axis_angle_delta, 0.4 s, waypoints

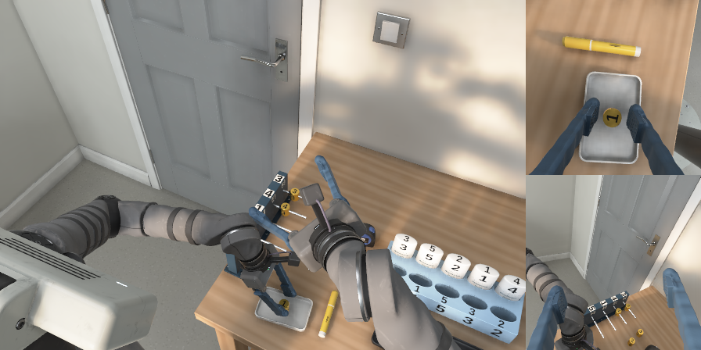R 433 38 1243, 38 87 -32, 89 -24 39, 124. L 440 57 809, 16 -39 -91, -93 -37 0, 37. Camera 70 -293 1822, 46 50 -74, 71 -70 -3

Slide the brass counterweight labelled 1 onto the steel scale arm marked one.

right position: 0.0 0.0 0.0
left position: 0.0 0.0 -2.0; rotation: -0.89 0.08 0.44 0.3
